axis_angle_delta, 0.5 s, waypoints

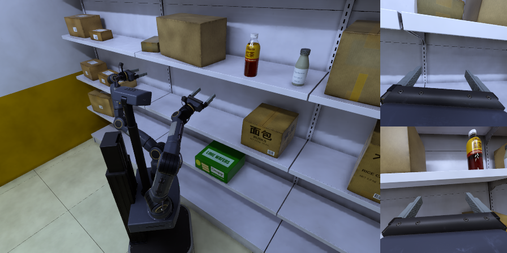R 385 158 1311, 75 55 37, 59 -81 0, 110. L -36 647 1289, 81 59 -5, 59 -81 0, 110. Camera 230 -1009 1880, 4 83 -56, 100 -8 -5

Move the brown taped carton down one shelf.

right position: 0.0 0.0 12.2
left position: 0.0 0.0 12.2
